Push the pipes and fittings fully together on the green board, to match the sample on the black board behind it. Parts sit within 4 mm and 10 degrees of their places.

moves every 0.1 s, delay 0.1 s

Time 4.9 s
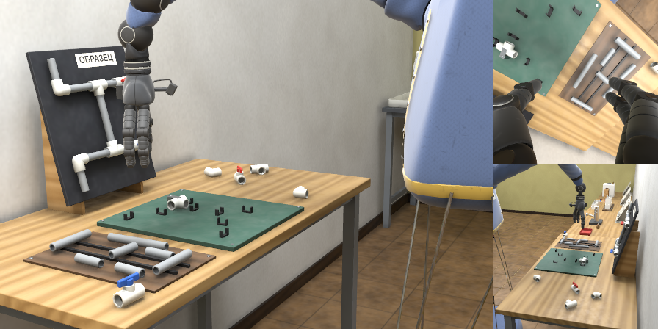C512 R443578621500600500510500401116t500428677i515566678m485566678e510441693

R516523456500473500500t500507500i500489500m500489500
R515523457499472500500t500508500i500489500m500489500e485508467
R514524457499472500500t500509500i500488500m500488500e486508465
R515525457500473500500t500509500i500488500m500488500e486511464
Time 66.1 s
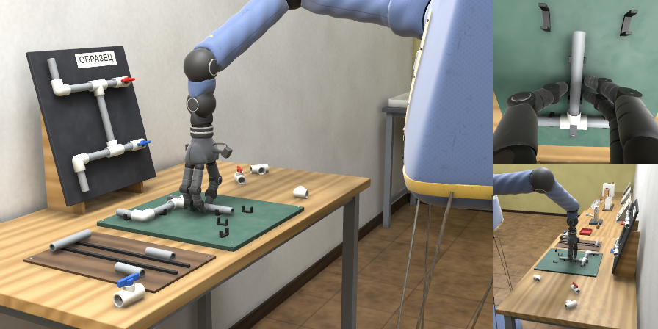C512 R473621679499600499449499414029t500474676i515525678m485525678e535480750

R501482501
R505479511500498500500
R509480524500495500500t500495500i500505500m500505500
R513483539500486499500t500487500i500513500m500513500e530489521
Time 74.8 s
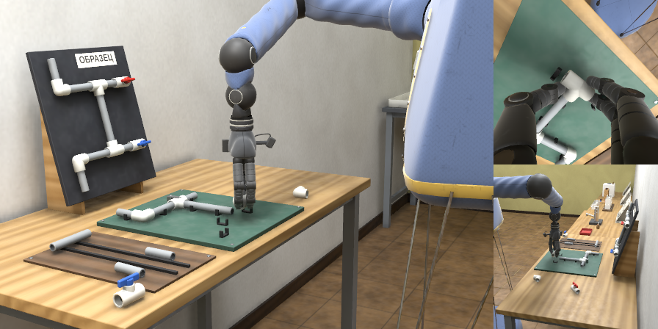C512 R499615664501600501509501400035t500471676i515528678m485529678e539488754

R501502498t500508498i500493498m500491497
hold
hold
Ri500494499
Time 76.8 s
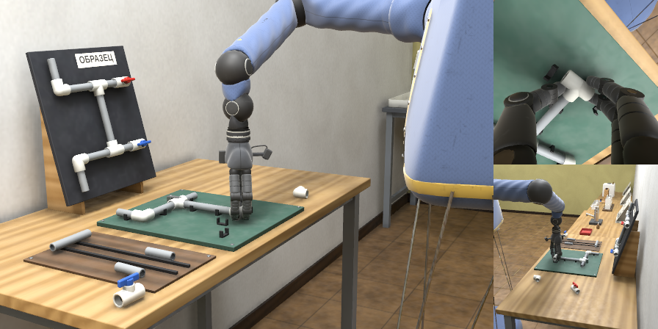C512 R496621665499600498510498401036t500470676i515528678m485529677e539492755

R496499502t500513496i500490497m500488497
R496499501t500514496m500487497
R496500501
R497500500
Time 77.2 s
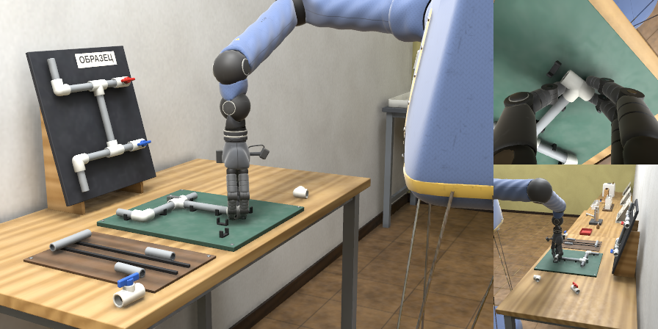C512 R494621666499600498510498401035t500471676i515527678m485529677e539492755

R498500500
hold
hold
hold
R501499499500500500500
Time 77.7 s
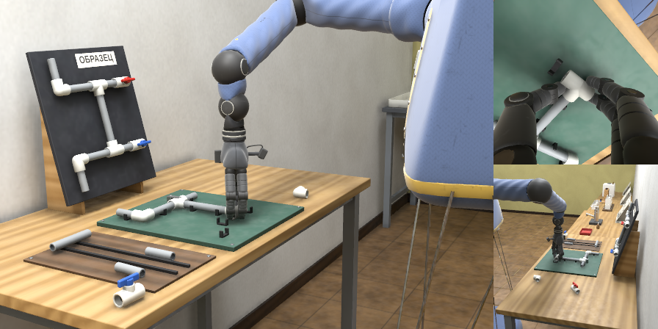C512 R494621667499600498511498401035t500471676i515527678m485529677e539492755

hold
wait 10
Rt500511497i500492498m500490498
Rt500504499i500497499m500496499
Rt500499500i500501500m500501500
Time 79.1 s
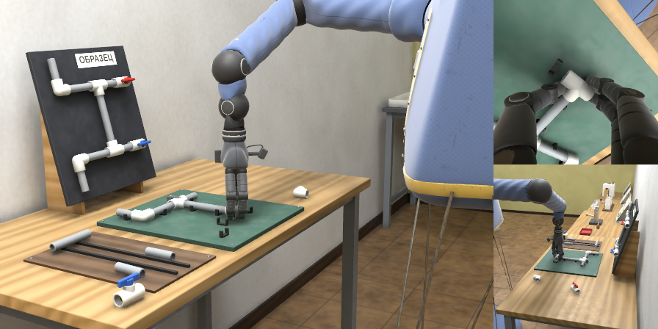C512 R494621667499600498511498401035t500471676i515528678m485529678e540492755

Rt500498500i500502500m500502500
Rt500497500i500503500m500504500
Rt500496500i500504500m500505500
Rt500488500i500513500m500513500
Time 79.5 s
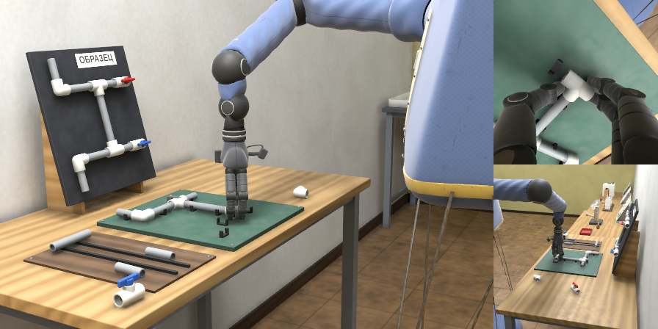C512 R494622667499600498511498401041t500468676i515530678m485532677e540492755

Ri500512500m500511500
Rm500507500
hold
Ri500501500
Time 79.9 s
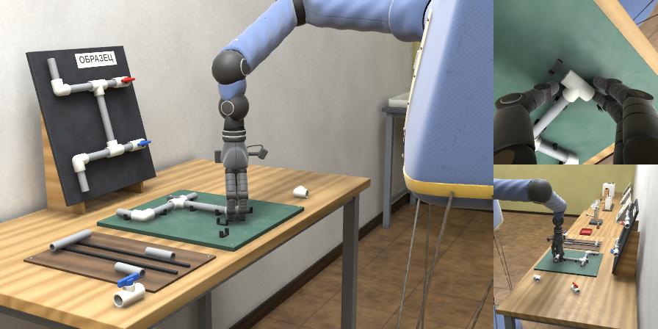C512 R494622667499600498511498401064t500457676i515542678m485542677e540492755

hold
hold
R500491499
R499484498501500500500
R491480492
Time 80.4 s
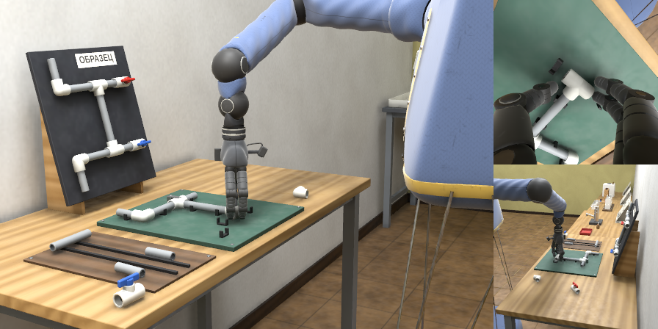C512 R493618667499600498511498401064t500456676i515542678m485542677e540490755

R481480486501498499500t500504500i500496500m500496500
R468482478500495499500t500512500i500488500m500489500
R457484472500491500500i500488500m500489500e471488470
R453488469501488500500t500511500i500488500m500489500
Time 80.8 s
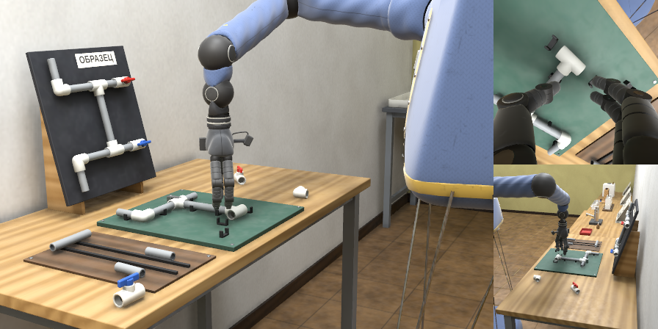C512 R480611658500600499518499402046t500466676i515534678m485534678e530485745

R452490468501487500500t500501500i500499500m500499500
R453493468500485501500t500506499i500495499m500496500
R453494469500484501500t500500501i500499500m500500501e472496463
R453496469500483501500t500506499i500495499m500496499e471494457
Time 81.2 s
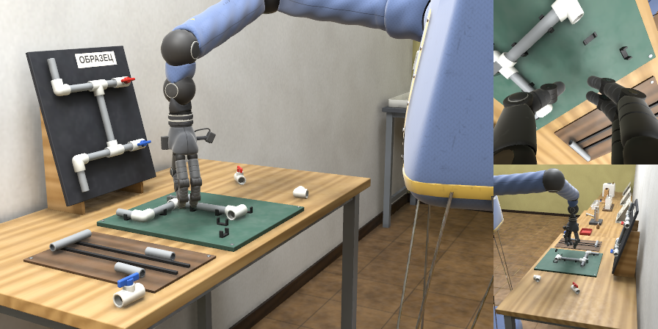C512 R458608645501600499540499408035t500471676i515528678m485530678e515482728

R452496468500483501500t500501500i500498500m500498500
R453497468500483501500t500503499m500497499
R453498469500482501500t500508498i500494499m500493499
R452499469501482502500t500501500i500499500m500500501
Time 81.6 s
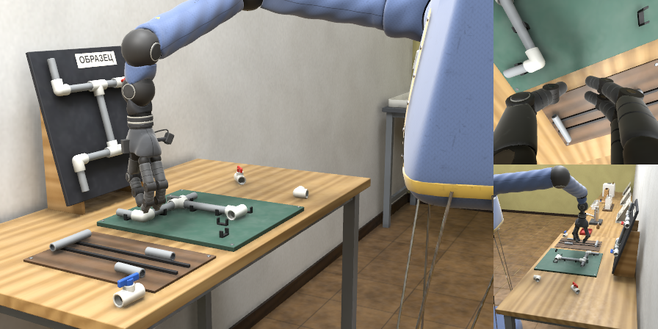C512 R436607632502600499563498422028t500475675i515525677m485526677e502481708

R452500469501483502500t500505499i500495499m500496499
R453501469500485501500t500495502i500503501m500502501e480504446
R453502469500486501500e482505443
R456503471500488502500
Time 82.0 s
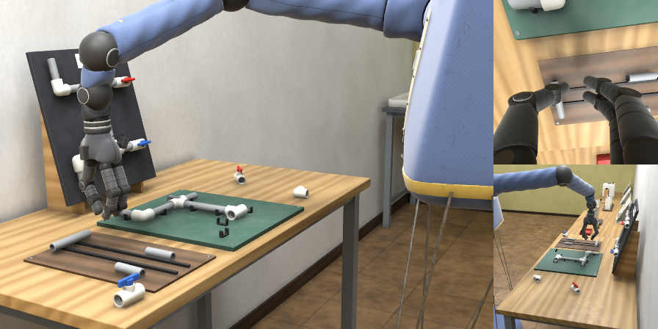C512 R414608619502600500580498440028t500474676i515525678m485525678e493482683

R461504474501490502500
R469504480501493502500
R476504484500495502500
R483505489
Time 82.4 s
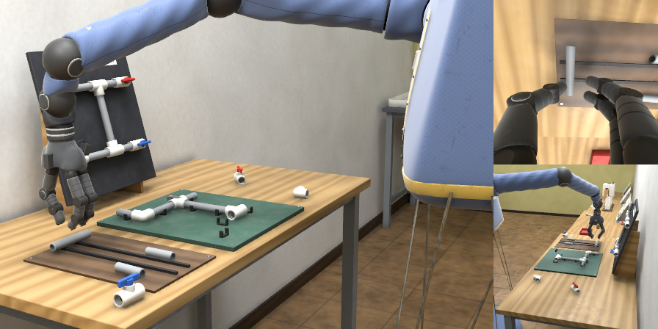C512 R399610610501600500586499450031t500473677i515526678m485526678e488486664

R491505493
R496503497
R499501499
hold
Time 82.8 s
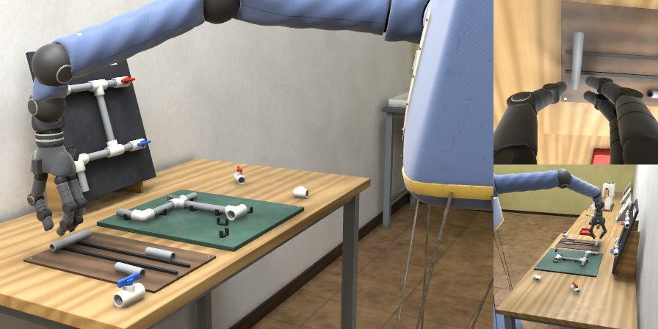C512 R396612609500600500587500450031t500473677i515526678m485526678e487489659

hold
R501499499
hold
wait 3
R502499500
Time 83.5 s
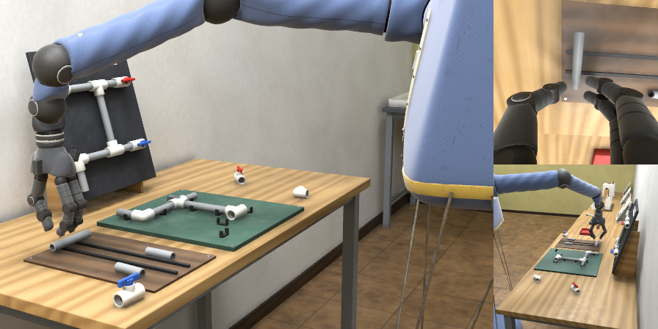C512 R396612609500600500587500450031t500473677i515526678m485526678e487489660

hold
hold
hold
R501504500
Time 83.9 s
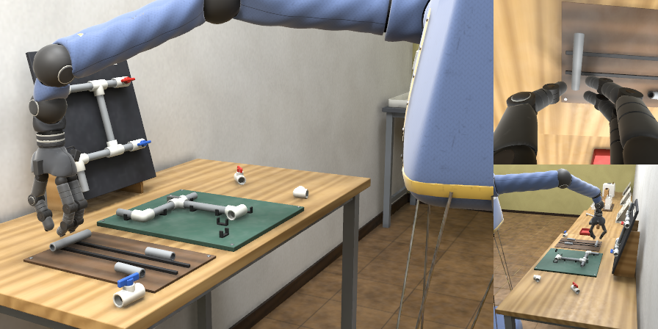C512 R396612609500600500587500450031t500473677i515526678m485526678e487489660

R502510501
R502514500
R502516500
R502515499
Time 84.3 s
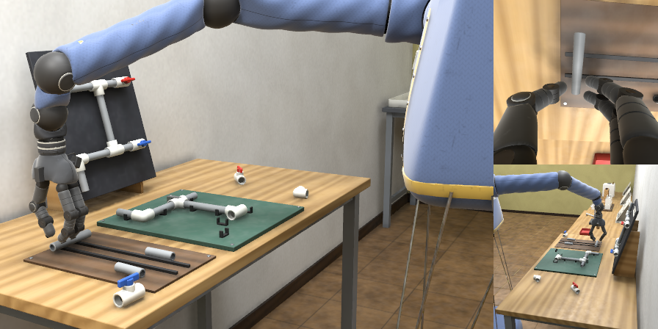C512 R396618609500600500587500450031t500473677i515526678m485526678e487493660

R501510499
R501506499
R502503499t500504500i500496500m500496500
Rt500512500i500489500m500488500
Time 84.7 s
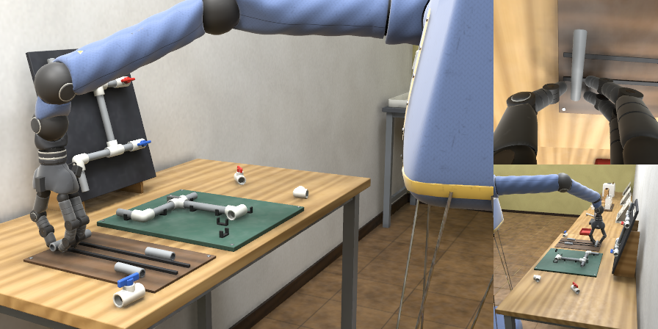C512 R396622609500600500587500450030t500473677i515525678m485525678e487495660

Ri500489500m500488500
Rt500502499i500499500m500498499
Rt500505497i500497499m500496498
Rt500512494i500493497m500492496
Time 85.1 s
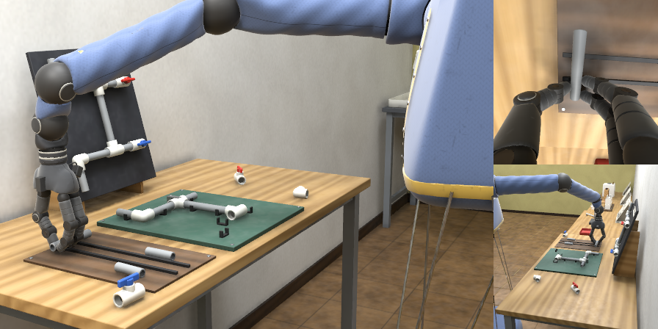C512 R397622609500600500587500450017t500480676i515519677m485519678e487495659

Rt500515494i500490497m500489496
hold
Ri500489496m500489496
hold
hold
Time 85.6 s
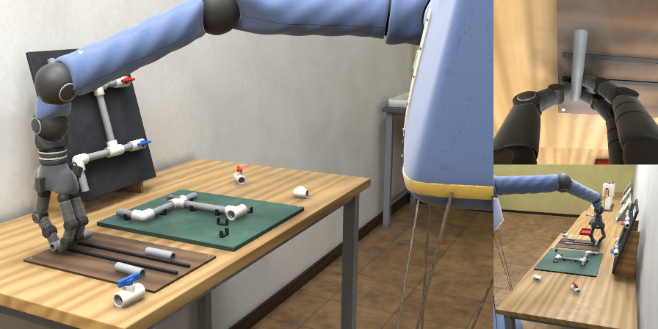C512 R397622609500600500587500450014t500482675i515519677m485518678e487495659

R501493500
R502485500
R510478503
R521475506
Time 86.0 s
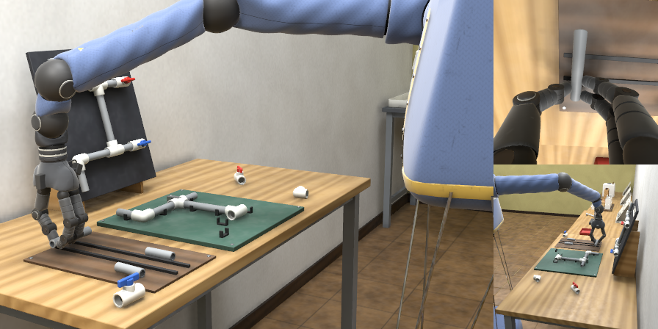C512 R397618610500600500587500450014t500482675i515519677m485518678e487491663

R536477513e508476538
R549482517500500499500
R554487520
R555492520
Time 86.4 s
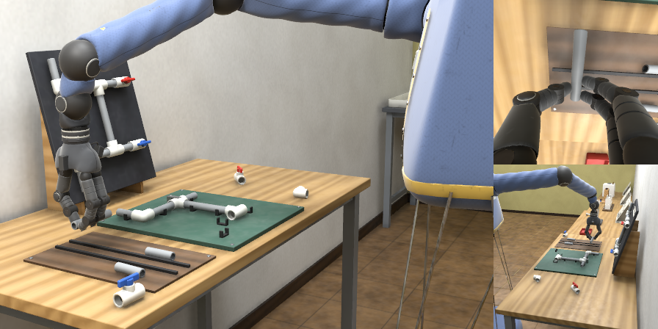C512 R414610615499600500587501450014t500482675i515519677m485518678e493480684

R556495520
R556496519e517491542
R556498519
R555500519
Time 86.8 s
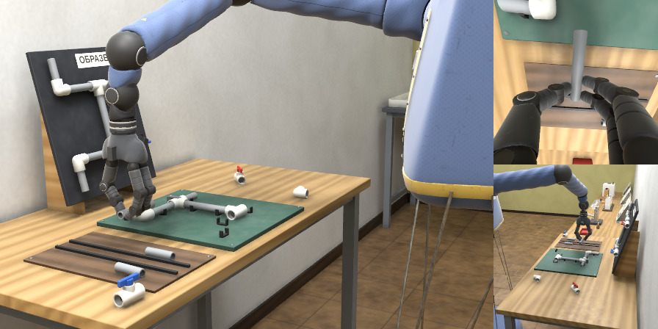C512 R439608624499600500587501450014t500482675i515519677m485518678e502476704

R555502520
R555503520e518500534
R551505518e516501528
R545507515e514504524
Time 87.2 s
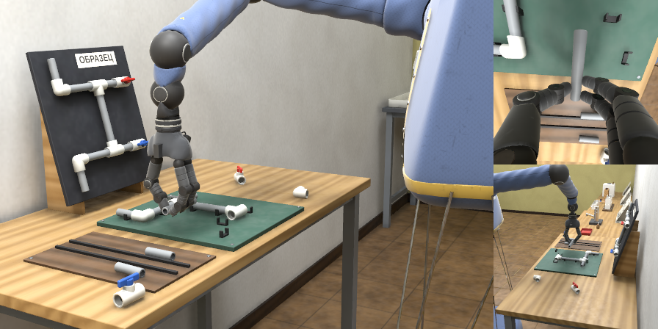C512 R463609633499600500587501450014t500482675i515519677m485518678e510475719

R537509512
R528510509
R518510506
R510508502
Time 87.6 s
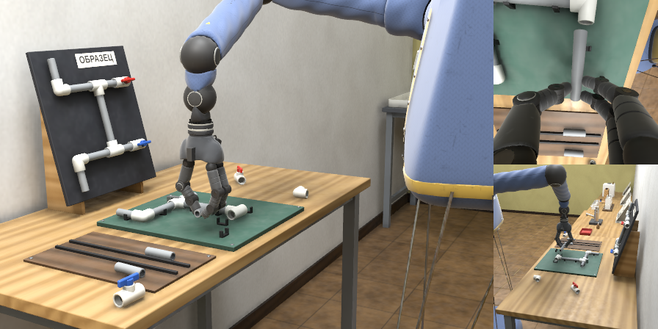C512 R477613637500600500587500450014t500482675i515519677m485518678e514478726

R505505500
R502502499
R501500499
hold
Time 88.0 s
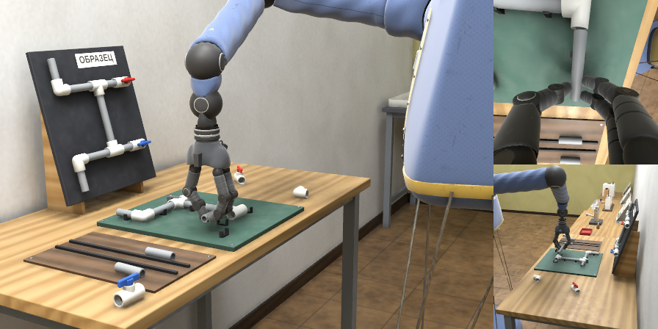C512 R479616638500600500587500450014t500482675i515519677m485518678e514479727

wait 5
R500499498
hold
hold
hold
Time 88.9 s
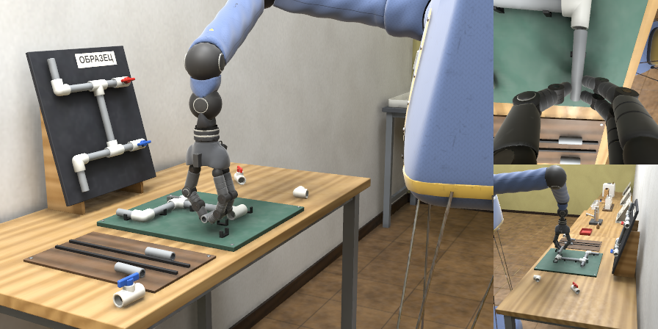C512 R479616638501600500587500450014t500482675i515519677m485518678e514479726

R501500499
R501502500
R501504500501499500500
R501504500
R501504500
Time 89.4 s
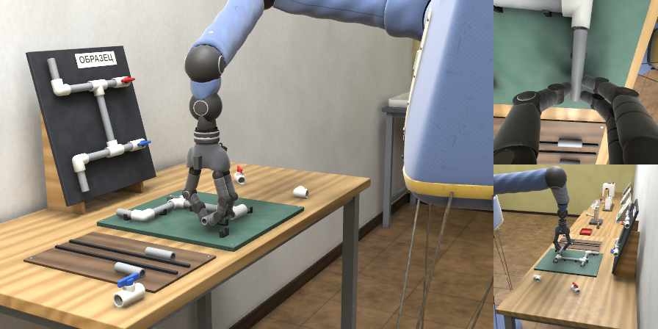C512 R479618638501600501587500451014t500482675i515519677m485518678e514481726

R501504501
R502504500
R501504499t500512496m500488496
R501504499
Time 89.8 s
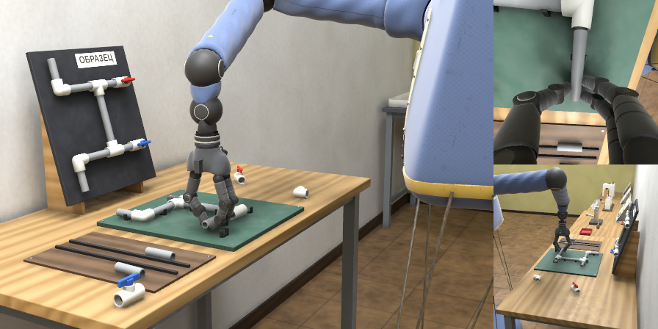C512 R479620639501600501587500451014t500482676i515519677m485518678e513482726

R501503500
hold
R502500501
R503500503
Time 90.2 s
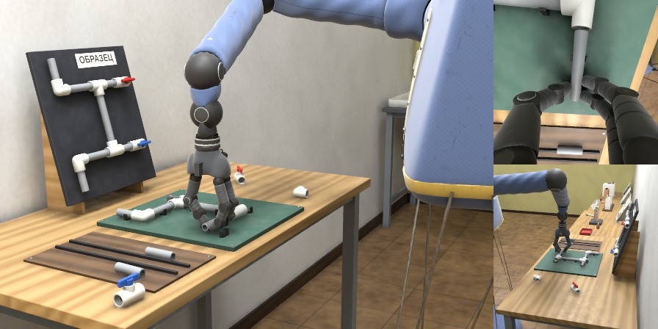C512 R479621639501600501587500451014t500482676i515519677m485518677e514483727

R504499504
R504499504
R504499504
R503499503
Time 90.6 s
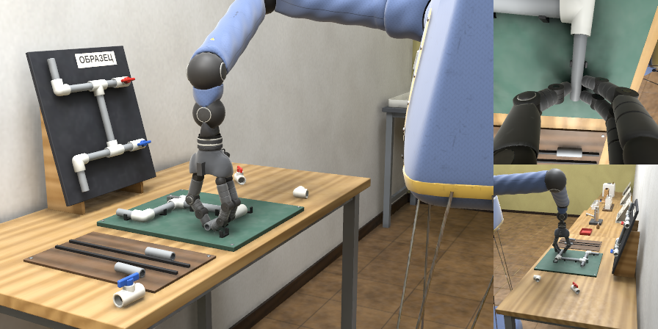C512 R481621642501600501587500451014t500482676i515519677m485518678e515483729

R503499502
R502499501
R502499501
hold
